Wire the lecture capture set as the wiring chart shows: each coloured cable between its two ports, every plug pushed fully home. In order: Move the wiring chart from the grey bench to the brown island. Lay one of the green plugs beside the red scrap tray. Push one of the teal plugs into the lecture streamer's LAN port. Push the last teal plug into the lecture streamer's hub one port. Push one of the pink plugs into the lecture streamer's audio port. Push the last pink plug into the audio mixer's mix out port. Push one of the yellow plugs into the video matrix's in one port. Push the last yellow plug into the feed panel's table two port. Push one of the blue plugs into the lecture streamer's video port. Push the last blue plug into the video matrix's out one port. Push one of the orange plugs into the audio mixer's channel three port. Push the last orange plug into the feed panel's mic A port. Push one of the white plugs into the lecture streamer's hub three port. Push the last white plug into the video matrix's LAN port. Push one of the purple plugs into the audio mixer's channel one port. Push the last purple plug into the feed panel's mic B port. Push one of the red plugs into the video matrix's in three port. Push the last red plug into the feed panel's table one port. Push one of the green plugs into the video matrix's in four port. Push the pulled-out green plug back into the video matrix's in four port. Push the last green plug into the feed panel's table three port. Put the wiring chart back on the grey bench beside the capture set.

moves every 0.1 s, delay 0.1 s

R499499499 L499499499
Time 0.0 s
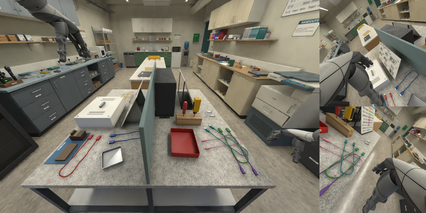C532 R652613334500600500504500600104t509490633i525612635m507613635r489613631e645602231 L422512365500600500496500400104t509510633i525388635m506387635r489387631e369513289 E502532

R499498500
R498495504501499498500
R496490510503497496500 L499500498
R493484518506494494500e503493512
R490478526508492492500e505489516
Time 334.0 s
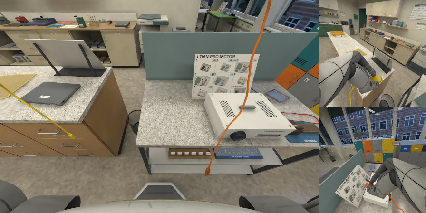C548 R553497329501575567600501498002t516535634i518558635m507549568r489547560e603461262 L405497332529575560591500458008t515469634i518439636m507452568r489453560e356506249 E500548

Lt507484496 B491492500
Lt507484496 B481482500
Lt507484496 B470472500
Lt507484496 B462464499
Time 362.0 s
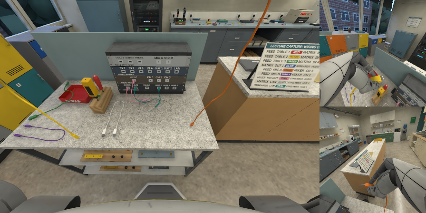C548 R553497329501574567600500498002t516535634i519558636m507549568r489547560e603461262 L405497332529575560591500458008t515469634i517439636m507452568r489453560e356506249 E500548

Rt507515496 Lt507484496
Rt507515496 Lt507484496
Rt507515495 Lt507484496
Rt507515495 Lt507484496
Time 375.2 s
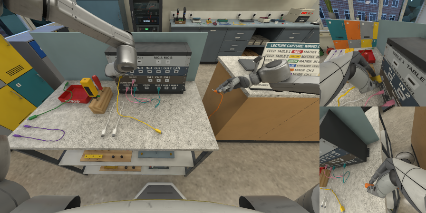C549 R584595366414543471502559581001t516535635i519558636m507548568r489547560e645532278 L443586393501579561600500498007t515469634i518440635m507452568r489453560e418493318 E500548

Rt507516495 L498503506
Rt507516495 Lt507469489i506529485
Rt507516495 Lt506477493i504522490m500499499r500500499
Rt507516495 Lt506484496i503515494
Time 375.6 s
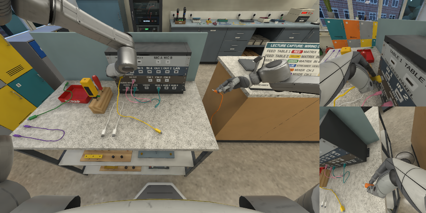C549 R584595366414543471502559581001t516535635i519558636m507548568r489547560e645532278 L443588395501579561600500498007t515469634i517440635m507452568r489453560e418496320 E500548

Rt507516495 Lt506484496
Rt507516495 Lt506484496
Rt507516495 L498499499t506484496i502516494
Rt507516495 Lt506483496
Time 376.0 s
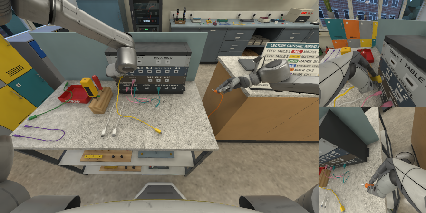C549 R584595366414543471502559581001t516535635i519558636m507548568r489547560e645532278 L443588395501579561600500498009t515470635i519439636m507451567r489453560e418496320 E500548

Rt507516495 Lt506483496
Rt507516495 Lt507483496m500501501
Rt507516495 L499499499t507484496
Rt507516495 Lt507484496
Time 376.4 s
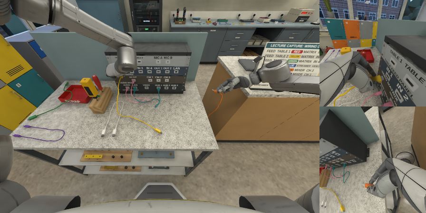C549 R584595366414543471502559581001t516535635i519558636m507548568r489547560e645532278 L442588396501579561600500498008t515469635i518439636m507451568r489453560e418496320 E500548

Rt507516495 Lt507484496
Rt507516495 Lt507484496
Rt507516495 Lt507484496
Rt508516495 Lt507484496
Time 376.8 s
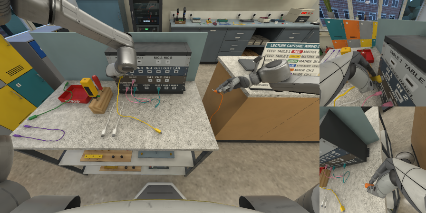C549 R584595366414543471502559581001t516535635i519558636m507548568r489547560e645532278 L442588396501579561600500498008t515469635i518439636m507452568r489453560e418496320 E500548

Rt508516495 Lt507484496
Rt508516495 Lt507484496
Rt508516495 Lt507484496
Rt508516495 Lt507484496
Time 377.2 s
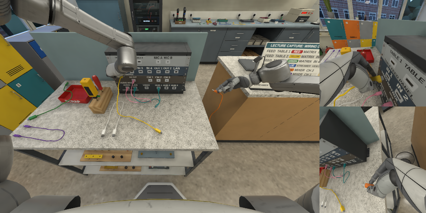C549 R584595366414543471502559581001t516535635i519558636m507548568r489547560e645532278 L442588396501579561600500498008t515469635i518439636m507452568r489453560e418496320 E500548

Rt508516495 Lt507484496
Rt508516495 Lt507484496
Rt508516495 Lt507484496
Rt508516495 Lt507484496
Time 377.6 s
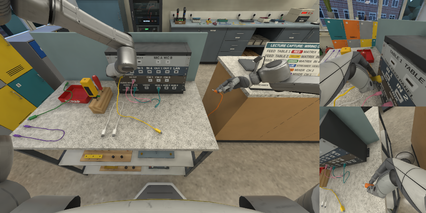C549 R584595366414543471502559581001t516535634i519558636m507548568r489547560e645532278 L442588396501579561600500498008t515469635i518439636m507452568r489453560e418496320 E500548

Rt508516495 Lt507484496
Rt508516495 Lt507484496
Rt508516495 Lt507484496
Rt508516495 Lt507484496
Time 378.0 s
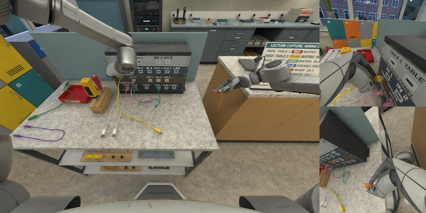C549 R584595366414543471502559581001t516535634i519558636m507548568r489547560e645532278 L442588396501579561600500498008t515469635i518439636m507452568r489453560e418496320 E500548

Rt508516495 Lt507484496
Rt508516495 Lt507484496
Rt508516495 Lt507484496
Rt508516495 Lt507484496
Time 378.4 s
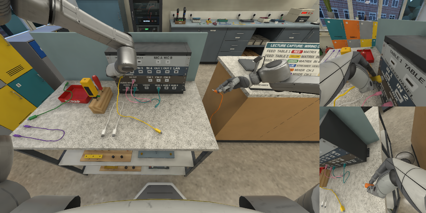C549 R584595366414543471502559581001t516535634i519558636m507548568r489547560e645532278 L442588396501579561600500498008t515469635i518439636m507452568r489453560e418496320 E500548

Rt508516495 Lt507484496
Rt508516495 Lt507484496
Rt508516495 Lt507483496
Rt508516495 Lt507483496i502516494
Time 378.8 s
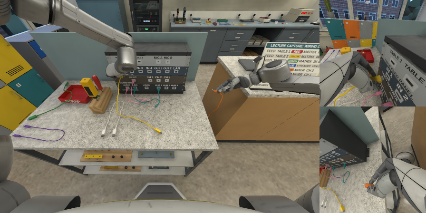C549 R584595366414543471502559581001t516535634i519558636m507548568r489547560e645532278 L442588396501579561600500498008t515469635i518439636m507452568r489453560e418496320 E500548

Rt508516495 Lt508484496
Rt508516495 Lt507484496
Rt508516495 Lt507484496
Rt508516495 Lt507484496
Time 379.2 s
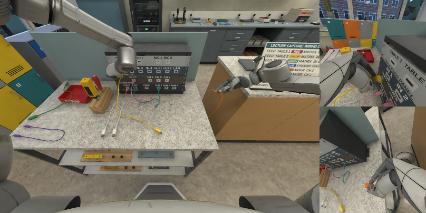C549 R584595366414543471502559581001t516535634i519558636m507548568r489547560e645532278 L442588396501579561600500498008t515469635i518439636m507452568r489453560e418496320 E500548

Rt508516495 Lt507484496
Rt508516495 Lt507484496
Rt508516495 Lt507484496
Rt508516495 Lt507484496
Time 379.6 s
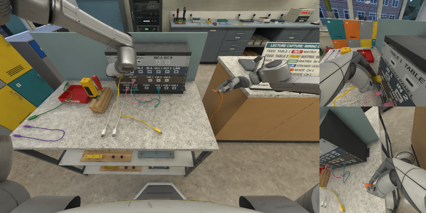C549 R584595366414543471502559581001t516535634i519558636m507548568r489547560e645532278 L442588396501579561600500498008t515469635i518439636m507452568r489453560e418496320 E500548

Rt508516495 Lt507484496
Rt508516495 Lt507484496
Rt508516495 Lt507484496
Rt508516495 Lt507484496
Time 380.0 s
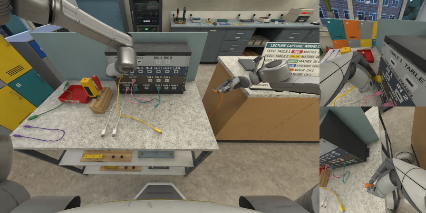C549 R584595366414543471502559581001t516535634i519558636m507548568r489547560e645532278 L442588396501579561600500498008t515469635i518439636m507452568r489453560e418496320 E500548

Rt508516495 Lt507484495
Rt508516495 Lt507484495
Rt508516495 Lt507484496
Rt508516495 Lt507484496
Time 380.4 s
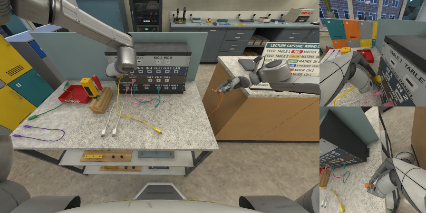C549 R584595366414543471502559581001t516535634i519558636m507548568r489547560e645532278 L442588396501579561600500498008t515469634i518439636m507452568r489453560e418496320 E500548

Rt508516495 Lt507484496
Rt508516495 Lt507484496
Rt508516495 L499499500499500500500t507484496
Rt508516495 L499498503497499499500t507484496
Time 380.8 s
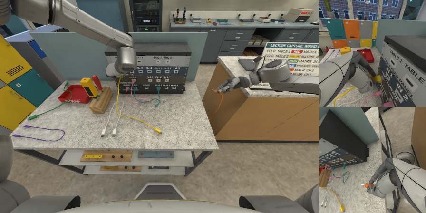C549 R584595366414543471502559581001t516535634i519558636m507548568r489547560e645532278 L442588396501579561600500498008t515469634i518439636m507452568r489453560e418496320 E500548

Rt508516495 L499497505495497499500t507484496
Rt508516495 L498497507493496498500t507484496
Rt508516495 L499497507492496498500t507484496
Rt508516495 L499498506493497498500t508481495i503519493r500500501
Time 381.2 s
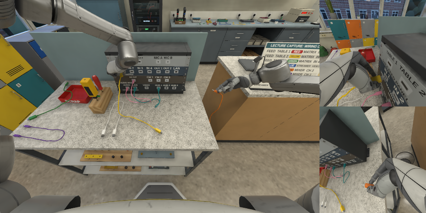C549 R584595366414543471502559581001t516535634i519558636m507548568r489547560e645532278 L442587398500584555600498502008t515469634i518439636m507452568r489453560e418497321 E500548

Rt508516495 L499498505495498498500t508477493i504522491
Rt508516495 L498499505t508477493
Rt508516495 L498499505t508484496i503515494m500500499
Rt508516495 Lt508484496
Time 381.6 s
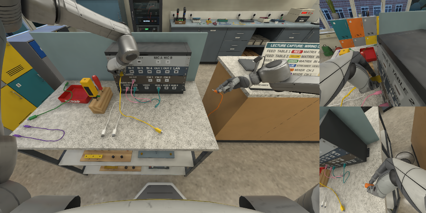C549 R584595366414543471502559581001t516535634i519558636m507548568r489547560e645532278 L442587401500587549600497505008t515469634i517439636m507452568r489453560e419500323 E500548

Rt508516495 Lt507483495i503517493
R499499499t508516495 L499500500500500500500t508479494i504520492
Rt508516495 Lt508476492i504523489m500500501
Rt508516495 Lt508473491i504527487
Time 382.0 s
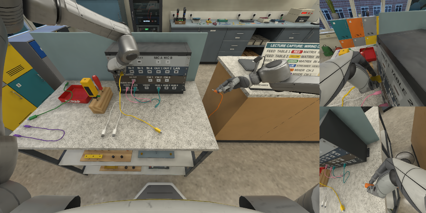C549 R584595366414543471502559581001t516535634i519558636m507548568r489547560e646532278 L442587401500587549600497505007t515468634i522439636m507452567r489453560e419500323 E500548

Rt508516495 Lt508471489i502531483
Rt508516495 Lt509467488i505533483
Rt508516495 Lt509467487i507531484
Rt508516495 Lt509467487
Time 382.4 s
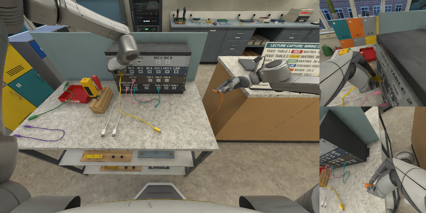C549 R584595366414543471502559581001t516535634i519558636m507548568r489547560e645532278 L442587401500587549600497505007t515469635i517439635m507452568r489453560e419500323 E500548

Rt508516495 Lt509467487
Rt508516495 Lt509467487
Rt508516495 Lt509467487
Rt508516495 Lt509467487
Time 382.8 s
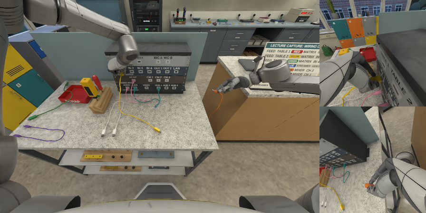C549 R584595366414543471502559581001t516535634i519558636m507548568r489547560e645532278 L443587401500587549600497505007t515469634i517439635m507452568r489453560e419500323 E500548

Rt508516495 Lt509467487
Rt508516495 Lt509467487
Rt508516495 Lt509467487
Rt508516495 Lt509467487
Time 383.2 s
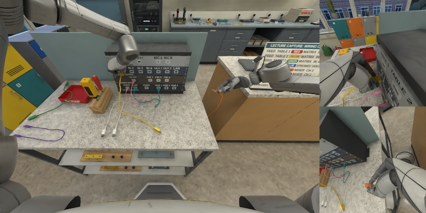C549 R584595366414543471502559581001t516535634i519558636m507548568r489547560e645532278 L443587401500587549600497505007t515469634i517439635m507452568r489453560e419500323 E500548

Rt508516495 Lt509467487
Rt508516495 Lt509467487
Rt508516495 Lt509467487
Rt508516495 Lt509467487
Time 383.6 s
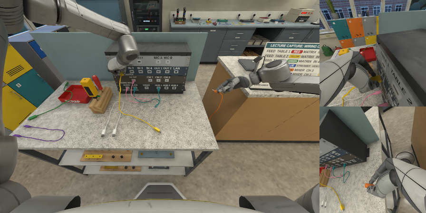C549 R584595366414543471502559581001t516535634i519558636m507548568r489547560e645532278 L443587401500587549600497505007t515469634i517439635m507452568r489453560e419500323 E500548

Rt508516495 Lt509467487
Rt508516495 Lt509467487
Rt508516495 Lt509467487
Rt508516495 Lt509467487
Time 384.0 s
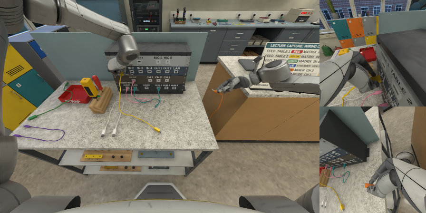C549 R584595366414543471502559581001t516535634i519558636m507548568r489547560e645532278 L443587401500587549600497505007t515469634i517439635m507452568r489453560e419500323 E500548

Rt508516495 Lt509467487
Rt508516495 Lt509467487
Rt508516495 Lt509467487
Rt508516495 Lt509467487
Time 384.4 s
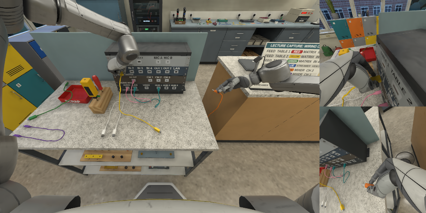C549 R584595366414543471502559581001t516535634i519558636m507548568r489547560e645532278 L443587401500587549600497505007t515469634i517439635m507452568r489453560e419500323 E500548

Rt508516495 Lt509467487
Rt508516495 Lt509467487
Rt508516495 Lt509467487
Rt508516495 Lt509467487
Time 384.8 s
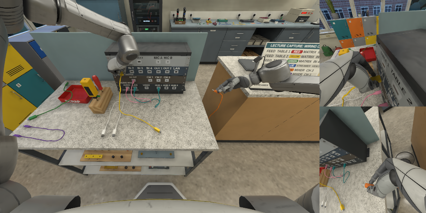C549 R584595366414543471502559581001t516535634i519558636m507548568r489547560e645532278 L443587401500587549600497505007t515469634i517439635m507452568r489453560e419500323 E500548

Rt508516495 Lt508467487
Rt508516495 Lt508467487
Rt508516495 Lt508467487
Rt508516495 Lt508467487
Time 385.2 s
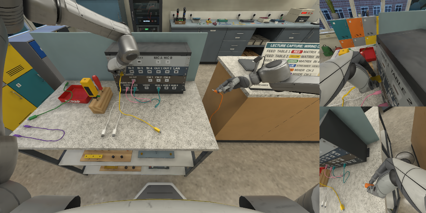C549 R584595366414543471502559581001t516535634i519558636m507548568r489547560e645532278 L443587401500587549600497505007t515469634i517439635m507452568r489453560e419500323 E500548

Rt508516495 Lt508467487
Rt508516495 Lt508467487
Rt508516495 Lt508467487
Rt508516495 L499499501t508467487
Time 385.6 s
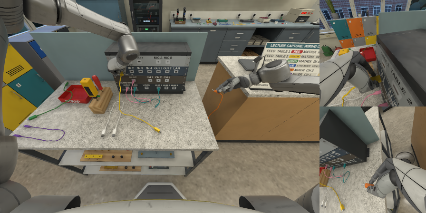C549 R584595366414543471502559581001t516535634i519558636m507548568r489547560e645532278 L443587401500587549600497505007t515469634i517439635m507452568r489453560e419500323 E500548

Rt508516495 L500499503t508467487
Rt508516495 L499500504t508467487
Rt508516495 L499501505t508468487
Rt508516495 L499500507t508468487
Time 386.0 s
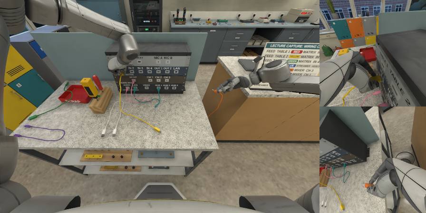C548 R584595366414543471502559581001t516535634i519558636m507548568r489547560e645532279 L443587402500587549600497505007t515468634i517439635m507452568r489453560e419501324 E500548

Rt508516495 L499500507t508468487
Rt508516495 L499502506t508468487
Rt508516495 L499503506t508468487
Rt508516495 L499501506t508468487
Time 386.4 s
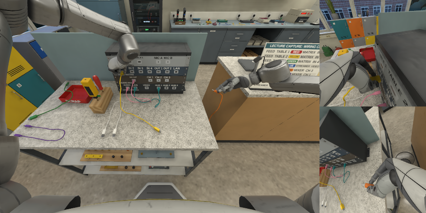C548 R584595366414543471502559581001t516535634i519558636m507548568r489547560e645532279 L443587403500587549600497505007t515468634i517439635m507452568r489453560e420501325 E500548

Rt508516495 L499499506t504467487
Rt508516495 L499500503t504467487
Rt508516495 Lt504467487
Rt508516495 Lt504467487
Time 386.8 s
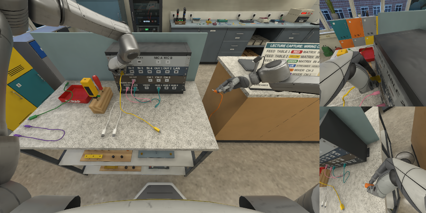C548 R584595366414543471502559581001t516535634i519558636m507548568r489547560e645532279 L443587404500587549600497505007t515468634i517439635m507452568r489453560e420501324 E500548

Rt508516495 Lt504467487
Rt508516495 Lt504467487
Rt508516495 Lt504467487
Rt508516495 Lt504467487
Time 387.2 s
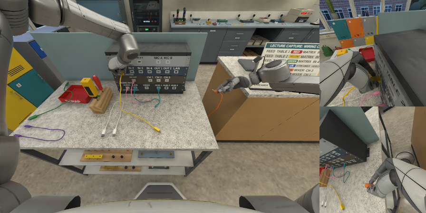C548 R584595366414543471502559581001t516535634i519558636m507548568r489547560e645532279 L443587404500587549600497505007t515468634i517439635m507452568r489453560e420501324 E500548

Rt508516495 Lt504467487
Rt508516495 Lt504467487
Rt508516495 Lt504467487
Rt508516495 Lt504467487
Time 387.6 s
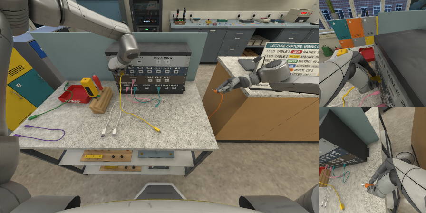C548 R584595366414543471502559581001t516535634i519558636m507548568r489547560e645532279 L443587404500587549600497505007t515468634i517439635m507452568r489453560e420501324 E500548

Rt508516495 Lt504467487
Rt508516495 Lt504467487
Rt508516495 Lt504467487
Rt508516495 Lt504467487
